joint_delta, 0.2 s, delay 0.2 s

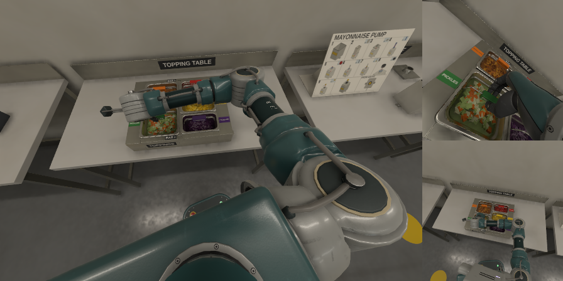R joints 71 17 -88 101 33 -96 98, 538 60 113, 3 0 -100, 97 -26 3, 15, tips 15 32 124, 24 62 125, 6 62 125, -10 42 56, -22 42 51. Torso joints 700. Base. Camera 113 -25 618, 41 -16 -90, -37 -93 0

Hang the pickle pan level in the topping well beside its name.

R498500498500499502500511t500493500i500507500m500506500r500499501l501499501 B500500500
